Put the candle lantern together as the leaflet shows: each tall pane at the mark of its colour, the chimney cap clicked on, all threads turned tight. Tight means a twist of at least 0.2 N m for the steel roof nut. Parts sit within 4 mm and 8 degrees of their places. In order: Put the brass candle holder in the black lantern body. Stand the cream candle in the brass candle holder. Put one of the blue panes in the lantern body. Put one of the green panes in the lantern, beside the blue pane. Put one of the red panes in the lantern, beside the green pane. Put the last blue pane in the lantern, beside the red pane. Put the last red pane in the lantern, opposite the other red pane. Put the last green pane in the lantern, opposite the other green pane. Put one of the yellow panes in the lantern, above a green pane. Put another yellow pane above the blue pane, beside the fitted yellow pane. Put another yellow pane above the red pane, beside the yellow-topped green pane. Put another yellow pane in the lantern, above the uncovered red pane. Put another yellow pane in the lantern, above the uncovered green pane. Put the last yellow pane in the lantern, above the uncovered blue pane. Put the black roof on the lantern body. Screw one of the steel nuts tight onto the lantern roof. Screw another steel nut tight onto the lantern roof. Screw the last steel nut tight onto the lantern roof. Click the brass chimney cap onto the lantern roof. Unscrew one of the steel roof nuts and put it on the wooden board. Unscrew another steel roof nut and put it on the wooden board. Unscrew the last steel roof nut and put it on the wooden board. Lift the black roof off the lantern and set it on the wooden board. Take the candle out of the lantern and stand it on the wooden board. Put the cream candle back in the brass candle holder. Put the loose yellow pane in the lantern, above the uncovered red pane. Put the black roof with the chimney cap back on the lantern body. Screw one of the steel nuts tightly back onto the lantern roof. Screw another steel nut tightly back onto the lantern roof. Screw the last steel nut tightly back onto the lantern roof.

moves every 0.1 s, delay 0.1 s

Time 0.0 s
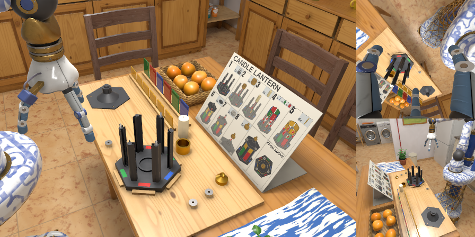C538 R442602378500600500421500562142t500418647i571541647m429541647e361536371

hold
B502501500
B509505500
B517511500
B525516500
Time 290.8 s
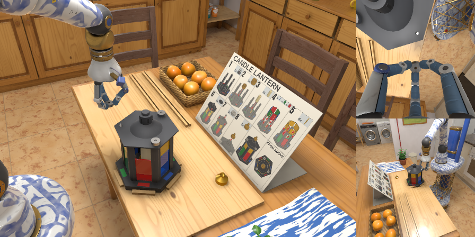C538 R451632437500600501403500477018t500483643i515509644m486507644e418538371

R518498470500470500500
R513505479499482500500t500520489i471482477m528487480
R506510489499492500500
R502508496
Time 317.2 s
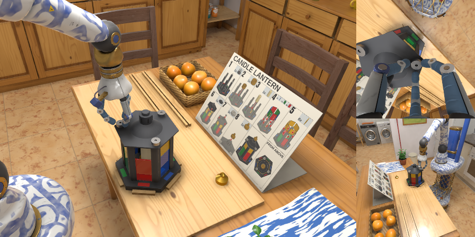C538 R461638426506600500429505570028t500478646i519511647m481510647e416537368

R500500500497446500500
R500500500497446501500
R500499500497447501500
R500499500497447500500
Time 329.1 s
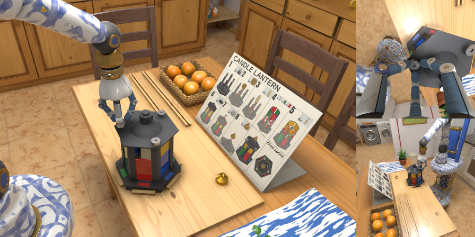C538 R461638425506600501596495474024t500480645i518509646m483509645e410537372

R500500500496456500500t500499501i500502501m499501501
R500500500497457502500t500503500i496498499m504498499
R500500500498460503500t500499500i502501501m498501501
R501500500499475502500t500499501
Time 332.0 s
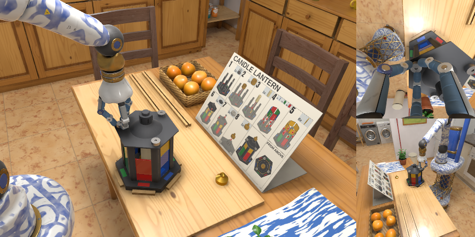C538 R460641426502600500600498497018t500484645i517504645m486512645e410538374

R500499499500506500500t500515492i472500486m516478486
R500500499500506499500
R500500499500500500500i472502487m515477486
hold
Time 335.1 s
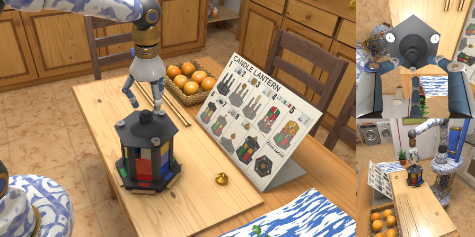C538 R485622422501600500600499495057t500463646i532518647m469518646e419541379

R551515490500498499500
R548523490500498499500
R545529491500497500500
R541535492500497500500e534527514
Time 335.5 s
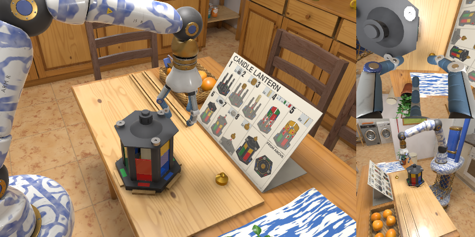C538 R507628418500600499600500499058t500463646i532518647m469518646e434550389

R535541493501498499500e530527512
R530545494501498499500
R528547494501497499500
R527547495500497499500
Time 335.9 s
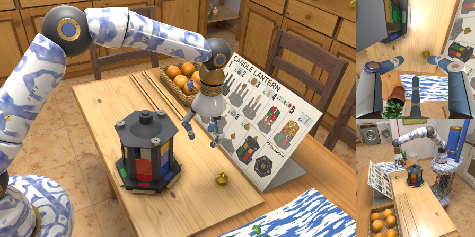C538 R524645416499600499600501503058t500463646i532518647m469518646e449563394

R526547494500498499500
R522546495
R518543496501499499500
R511533498
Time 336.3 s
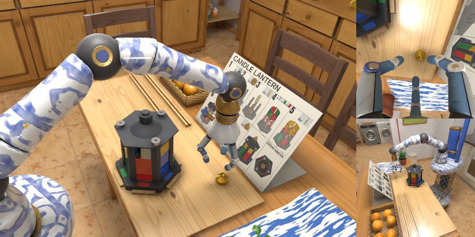C538 R535666414499600499600501507058t500463646i532518647m469518646e461577395

R505522500
R502511500
hold
R499501500
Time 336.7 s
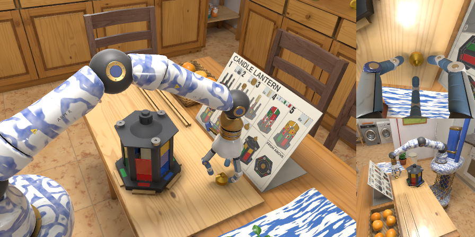C538 R538676413500600500600500507058t500463646i532518647m469518646e466584395

R499500500
hold
hold
R500503500
R500508501t500502500i497499500m502499500
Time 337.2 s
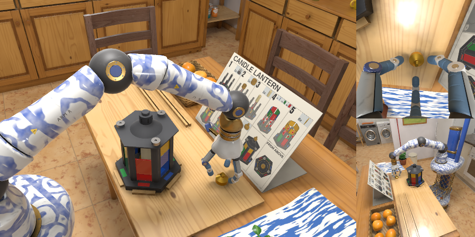C538 R538677413500600500600500507058t500463646i532518647m469518646e466584395

R500514501t500508500i492496500m507496500
R500517501t500511500i489494500m510494500
R500515501t500511500i490494500m510494500
R500510501t500507498i491495497m509495497
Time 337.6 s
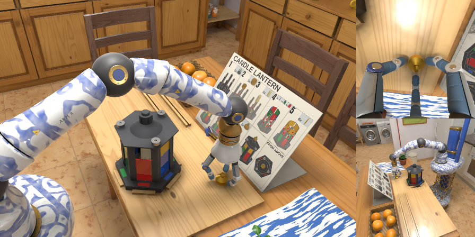C538 R538682414500600500600500507045t500470646i526515647m474515647e467587396

Rt500515494i480488490m520489490
Rt500522489i472484482m528484482
Rt500524488i470483480m530483480
R500501499t500526486i468482478m532482478
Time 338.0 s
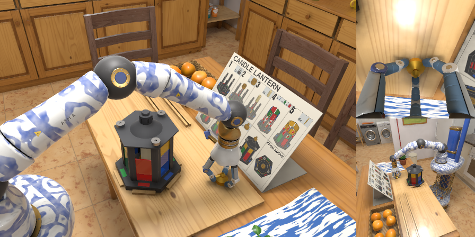C538 R538685414500600500600500507034t500475645i521512646m479512645e467588396

hold
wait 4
R500493500
R499484500
R496471501
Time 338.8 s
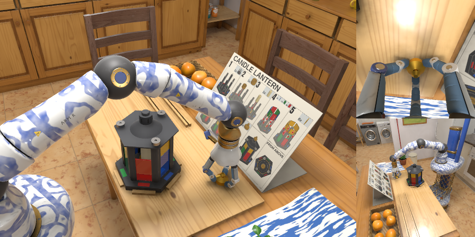C538 R538684414500600500600500507033t500476645i521512645m479513645e467588396

R493461502e486478501
R486455504e481473502
R481452505e477468500
R476452505e474466499
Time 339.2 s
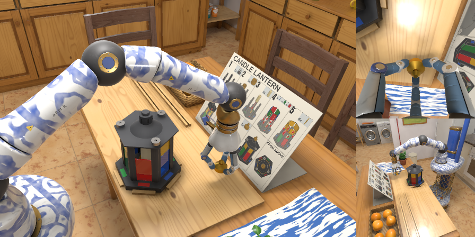C538 R535668415500600500600500507033t500476645i521512645m479513645e461578396

R473453506e472468497
R472454507e471470495
R472455506e471472493
R469456507e470473492
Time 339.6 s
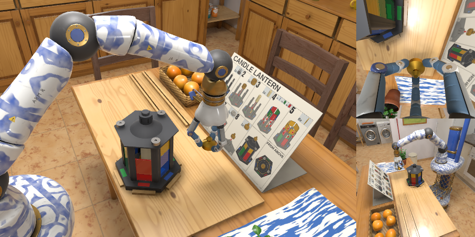C538 R523648417501600500600499507033t500476645i521512645m479513645e448563394

R466459508500500501500e469475490
R462464509
R458468509
R454474510
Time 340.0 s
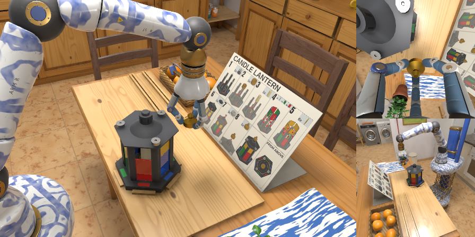C538 R508630419501600501600499507033t500476645i521512645m479513645e434551389

R452480510
R453487510
R458493509
R470500507500499500500
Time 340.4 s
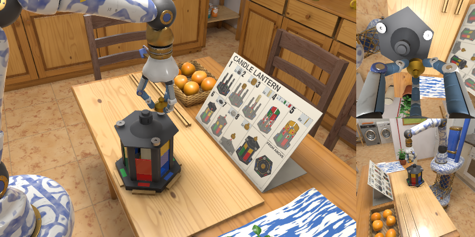C538 R488621423500600501600499507033t500476645i521512645m479513645e420542380

R483505504
R493504502500500501500
R498502500
hold
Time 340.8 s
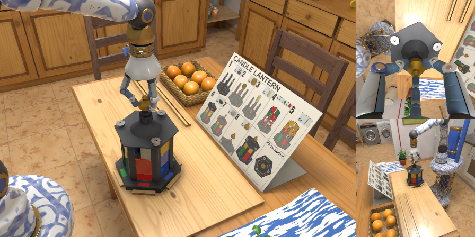C538 R479622425501600501600499508033t500476645i521512645m479513645e416540376

hold
hold
R500501500
R500503499
R500504499
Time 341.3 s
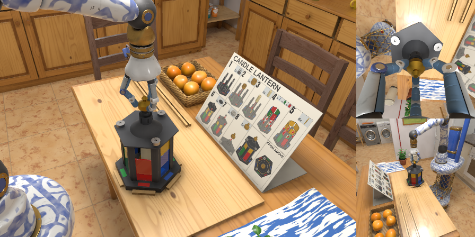C538 R479623425500600501600500508033t500476645i521512645m479513645e416540377

R500505499
R500505499
R500505499
R500505500
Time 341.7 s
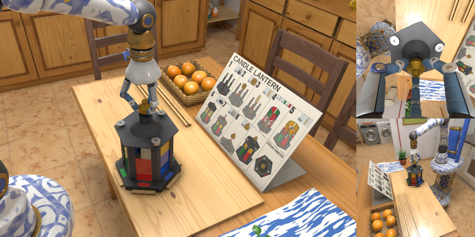C538 R479625424500600501600500508033t500476645i521512645m479513645e417540377

R500505500
R500505500
R500503499
Ri467482477m532481478
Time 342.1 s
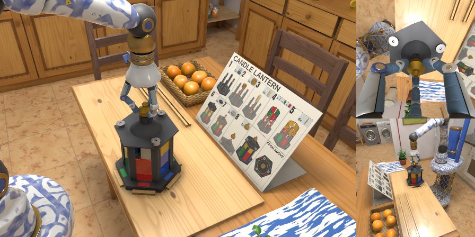C538 R479627424500600501600500508033t500476645i521512645m479513645e417540378

hold
hold
R500500500
R500502499
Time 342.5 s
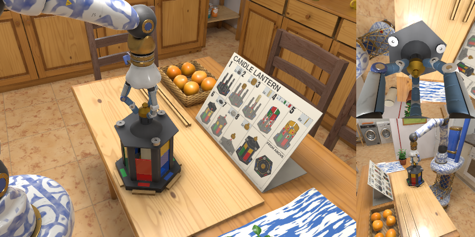C538 R479628424500600501600500508033t500476645i521513645m479512645e417540378

R500505499
R500507499
R500508499
R500500500500500500500
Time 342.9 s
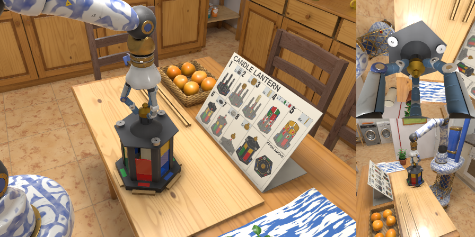C538 R479628424500600501600500508033t500476645i521513645m479512645e417540378

hold
hold
hold
hold
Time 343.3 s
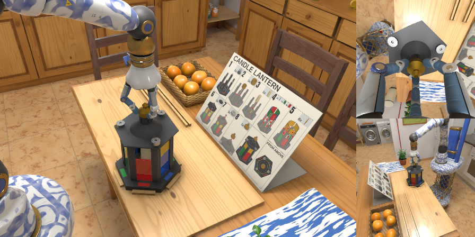C538 R479628424500600502600499508033t500476645i522513646m479512645e417540378

hold
Rt500522489i470482481m529483482
R500500499t500510496i485491494m514492494
Rt500499500i500500501m500500501
Ri500501500m499500500
Rt500499500i501501500m499501500
Rt500499499i501501499m499501499
Rt500498499m499501499
Rt500498500
Rt500499500m499500500
Rt500501501
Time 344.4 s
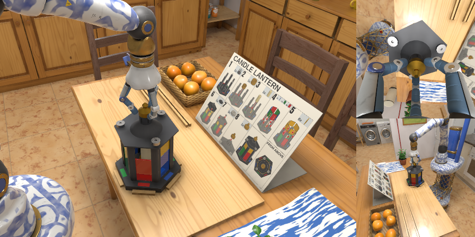C538 R479628424500600501600500508040t500472645i525515646m476514645e417540378

Rt500501500
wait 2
R500496500
R500491500
R500483500
R500473501t500499500i501501500
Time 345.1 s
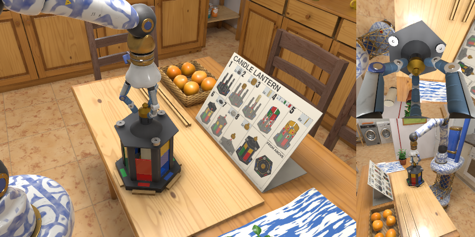C538 R479627424500600501600500508040t500473645i525515646m476514645e417540377

R500464501t500497501i502501500m498501501
R501458500t500497502i502501501m497502502
R501460500t500497502i502501501
R500464501t500498501
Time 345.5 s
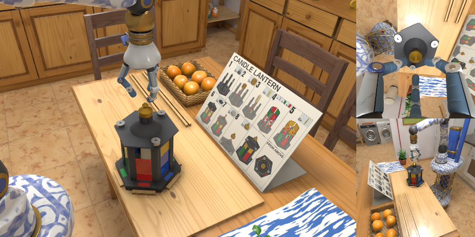C538 R479611424501600502600499508043t500471645i526515646m475515646e416538373

R500473501
R500483500t500499500i501500500
R500492500m499500500
hold
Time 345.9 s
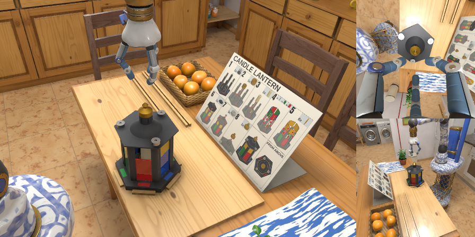C538 R479599424501600502600499508047t500469647i527516647m473516647e416538372

hold
R502504495499504500500
R504509490500509500500t500503500i498499500m503499500
R505511488500518500500t500505500i496498500m505498500
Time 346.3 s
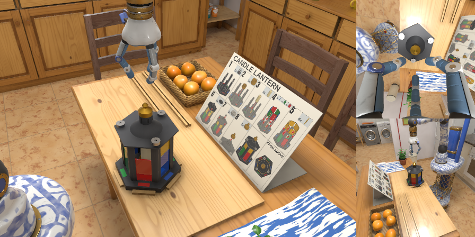C538 R479599423500600501600499505048t500468647i528516647m472516647e416538372

R505511487500528500500t500505500
R505511488500535500500t500505500i496498500m505497500
R505510488501539500500t500505500i496497500m504497500
R505510488501541500500i496497500m504498500
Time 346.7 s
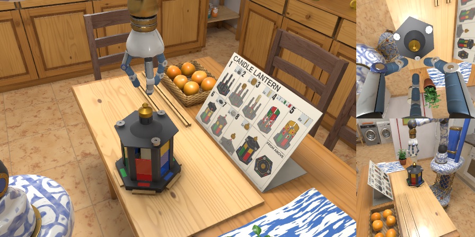C538 R481604418500600501594500466038t500474647i524514646m477514647e416538370

R505510488500541500500t500501500i499499500m502499500
R505511489500540500500t500506498i493496497m508495497e497500504
R504512489500540500500t500501500i498499500m500499500
R504512490500540500500t500503499i496498499m504497498
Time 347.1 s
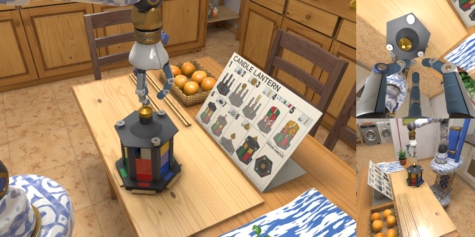C538 R484609413500600502556501417029t500478646i520512646m481511646e415537370

R504512491500540501500t500498501i501501501m497502501
R503514492500541501500i501501501
R503514493500541500500
R502514494500540500500
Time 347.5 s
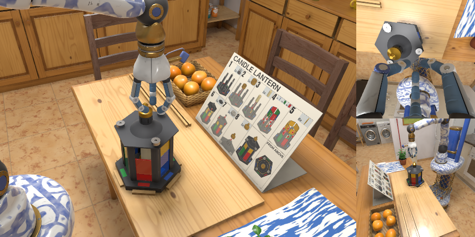C538 R486615409499600502497502400026t500479646i518511646m482510646e415538373

R501516495500540501500
R502517497500540501500
R501520498500538501500
R500528498500529500500
